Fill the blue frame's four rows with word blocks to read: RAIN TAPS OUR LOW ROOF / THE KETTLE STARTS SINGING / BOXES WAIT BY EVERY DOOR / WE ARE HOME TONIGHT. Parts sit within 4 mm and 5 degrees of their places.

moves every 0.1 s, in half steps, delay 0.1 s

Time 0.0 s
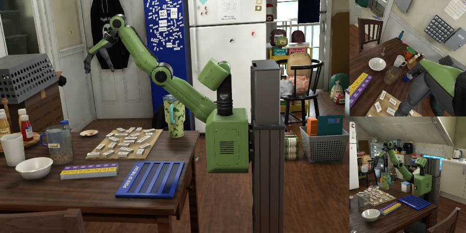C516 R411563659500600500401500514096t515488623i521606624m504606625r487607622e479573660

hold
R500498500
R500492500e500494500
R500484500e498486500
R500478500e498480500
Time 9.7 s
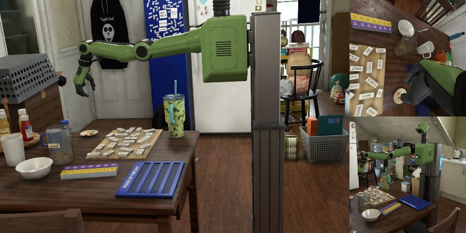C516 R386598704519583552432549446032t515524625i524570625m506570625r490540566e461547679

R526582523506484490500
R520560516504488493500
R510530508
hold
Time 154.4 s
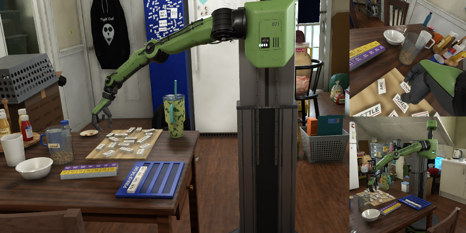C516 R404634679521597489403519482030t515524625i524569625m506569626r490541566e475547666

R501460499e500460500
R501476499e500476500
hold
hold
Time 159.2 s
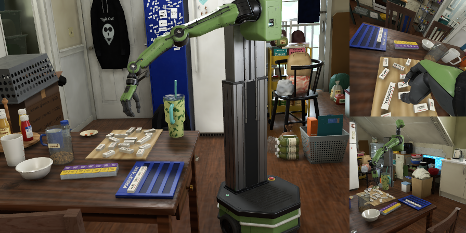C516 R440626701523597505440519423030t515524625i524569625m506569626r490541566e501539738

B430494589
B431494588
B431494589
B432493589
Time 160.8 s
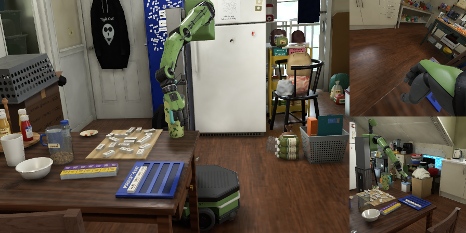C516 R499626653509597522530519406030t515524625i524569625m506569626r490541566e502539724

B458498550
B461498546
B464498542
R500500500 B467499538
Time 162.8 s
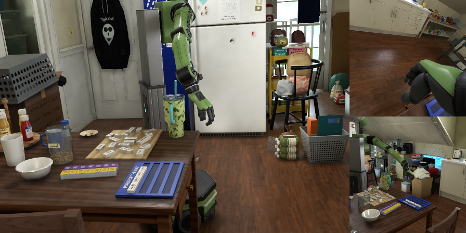C516 R521626650500597523559519422030t515524625i524569625m506569626r490541566e500539718

B446502464
B439503463
B434503460
B430504458
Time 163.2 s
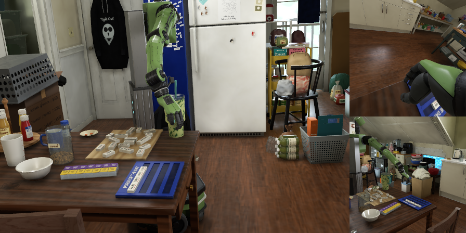C516 R484626642503597523552519417030t515524625i524569625m506569626r490541566e470539712

B430504459
B431503461
B435503466
B441503468
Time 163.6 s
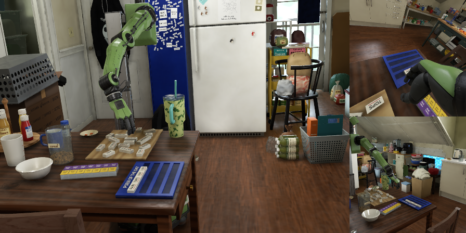C516 R433626636506597523542519411030t515524625i524569625m506569626r490541566e428539708

B450502472
B460502480
B471501486
R508498501 B483501492
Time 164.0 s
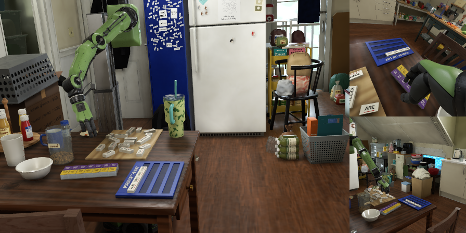C516 R396626636508597522535518408030t515524625i524569625m506569626r490541566e396539707

hold
hold
hold
R500500500
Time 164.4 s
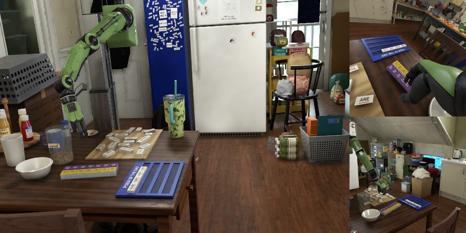C516 R390626636508597522534519408030t515524625i524569625m506569626r490541566e391539707

hold
hold
hold
hold
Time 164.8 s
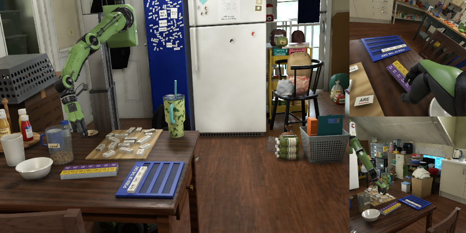C516 R390626636508597522533518408030t515524625i524569625m506569626r490541566e391539707

hold
hold
R524502504502494499500t500499500i500501500m500501500 B500500500
R552506507503486497500
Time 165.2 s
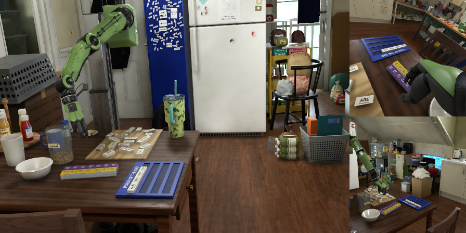C516 R390626636508597522533518408030t515524625i524569625m506569626r490541566e391539707

R583508513506478498500
R598512519506476498500
R604514527507472497500
R602514534506472495500
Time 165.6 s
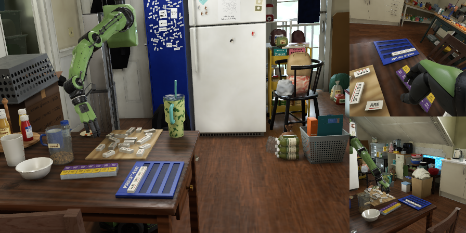C516 R404628638506596526545521413032t515523625i524570625m506570626r490541566e395536705

R598516539505472496500
R598518545503472497500
R593522551502472499500
R589524556500474497500
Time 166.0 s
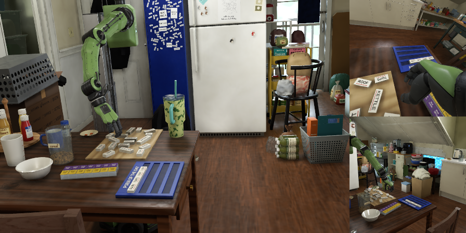C516 R424631646502595531562523425032t515523625i524570625m506570626r490541566e401533702

R584528563497474497500
R578532568493476498500
R567538570487480500500
R555540568481484502500
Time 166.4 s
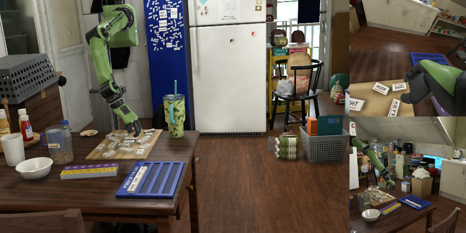C516 R442637659498596529575521437032t515523625i524570625m506570626r490541566e405531701

R535542559477492503500
R516540546473498504500
R500534531475504504500
R492524519481506505500
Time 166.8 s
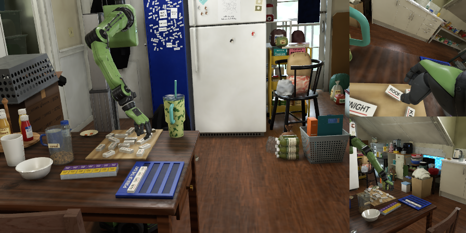C516 R450646670494599513579513440032t515523625i524570625m506570626r490541566e402534702

R495512509
hold
R500500500
hold
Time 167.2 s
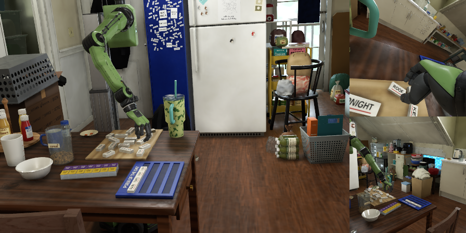C516 R449649673492600505577509437032t515523625i524570625m506570626r490541566e399537704

hold
hold
R505516506496500495500
R510532512495500491500
R507538512495502491500
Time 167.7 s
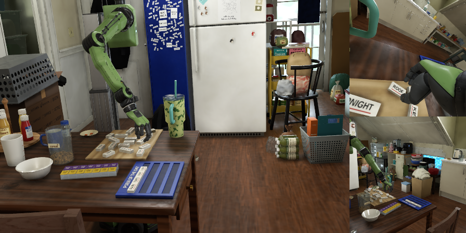C516 R449650673493600504577508437032t515523625i524570625m506570626r490541566e398539705

R502534506497500493500
R500528503496500495500
R501522502497500497500
R500514500
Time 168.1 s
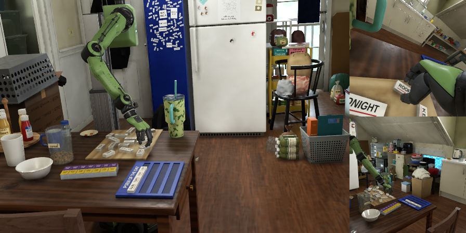C516 R450657674498600502577502437032t515523625i524570625m506570626r490541566e394550711

R500508500499500498500
R500504500
hold
hold
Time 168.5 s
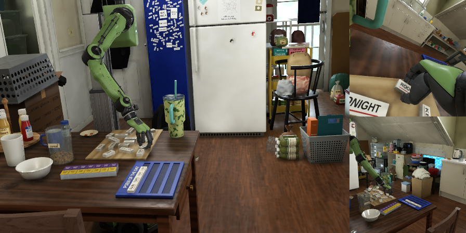C516 R450659674499600501577501437032t515523625i524570625m506570626r490541566e393553713

hold
Rt500507500i500495500m500494500
hold
Rt500506500i500495500m500494500
Rt500501499m500499499
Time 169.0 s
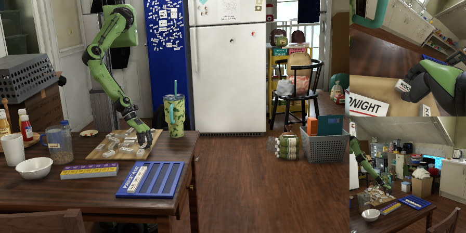C516 R450659674499600501577501437024t515527625i524566626m506566626r490541566e393553713

Rt500506498i499498499m500497498
Rt501512497i499496499m500495498r500500497
Rt501515496i499494498m500493498
Rr500500497
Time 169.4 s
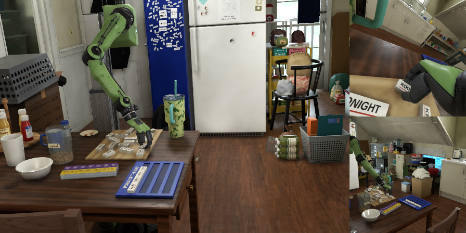C516 R450659674499600501577501437022t515529624i524566625m507565625r490541564e393553713

R500498500r500500497
R500492500
R500484500501500502500r500500497
R500474500503500503500
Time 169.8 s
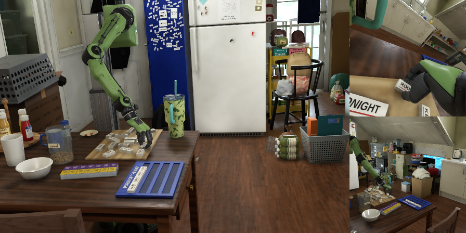C516 R450658674499600501577502437022t515529624i524565625m507565626r490541560e394551712

R500462500503500507500m499493497r500501497
R500450500506500511500
R512448496511496507500
R531450490520492499500r500501498
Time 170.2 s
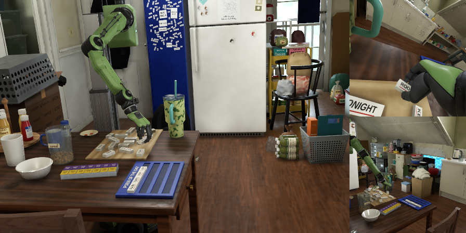C516 R450650674494600504577508437021t515529624i524565625m506565625r490542558e397542706

R551452487527490489500
R567448487527492483500
R575448491525496480500
R580448494519498479500
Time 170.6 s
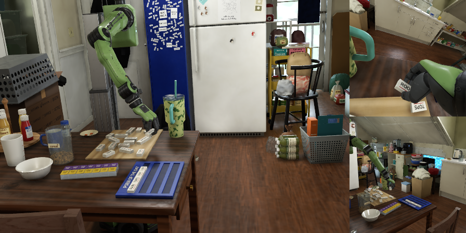C516 R464639672503597523582511444021t515529624i524565625m506565625r490542556e408531700

R583450495514502476500
R585452493511504476500
R583454495509506472500
R584454496507506471500
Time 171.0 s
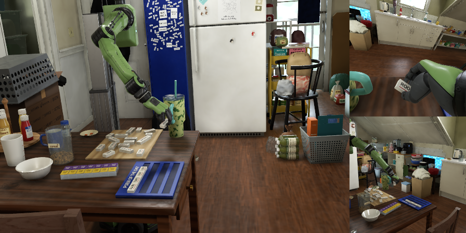C516 R479630672517593531582504443021t515529624i524565625m506565625r490542556e412531700

R583456497505508471500
R584454496505510471500
R574458497504510473500
R560466498502508477500
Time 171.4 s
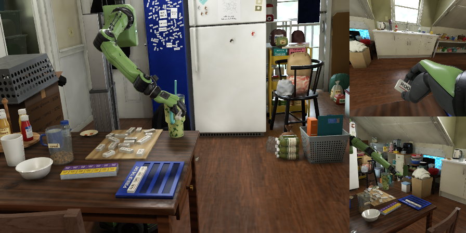C516 R499619671539586533578489438021t515529624i524565625m506565625r490542556e413537701

R540480499500506484500
R520490499
hold
hold
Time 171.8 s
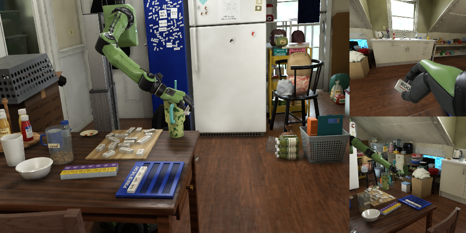C516 R504616671546583532575484436021t515529624i524565625m506565625r490542556e414540702

hold
hold
hold
R498500501
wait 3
B503500502
B511500508
B523500516
R506502501 B536501525
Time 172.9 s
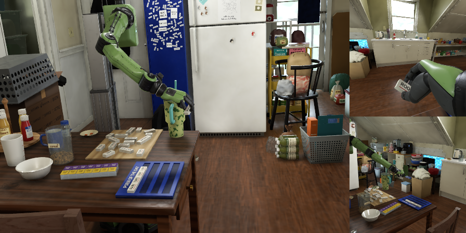C516 R506616671546583533576484437021t515529624i524565625m506565625r490542556e416540702

R510502503 B547501533
B556502539
R505500504 B562502543
B567503547
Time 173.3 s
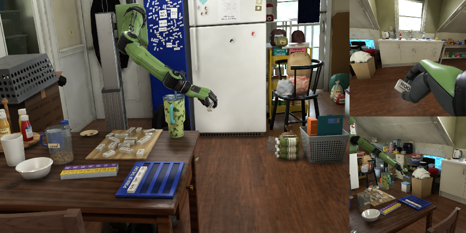C516 R538616681542583537581484443021t515529624i524565625m506565625r490542556e445540704

B570503549
B569503549
B566503546
B560503542
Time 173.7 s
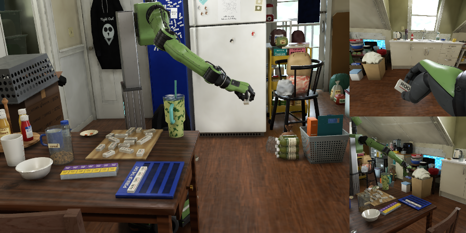C516 R590617706536583543589484457021t515529624i524565625m506565625r490542556e499540715

B552502536
B543501529
B532501521
R495498498 B519501514
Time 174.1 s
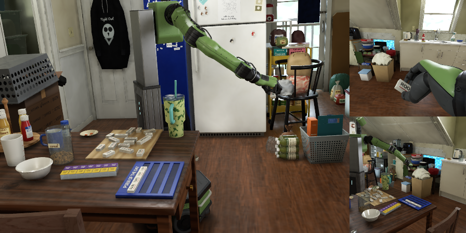C516 R619617724532583546592484465021t515529624i524565625m506565625r490542556e523540722

R494498496 B508500505
B504500497
B507500490
B513500482
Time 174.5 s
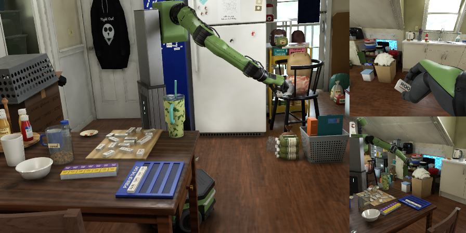C516 R626616728531583547593484467021t515529624i524565625m506565625r490542556e530540725

Rt500513496m500494498r500501500 B519500475
R505502502 B524500468
B529499461
R497500499 B534499453
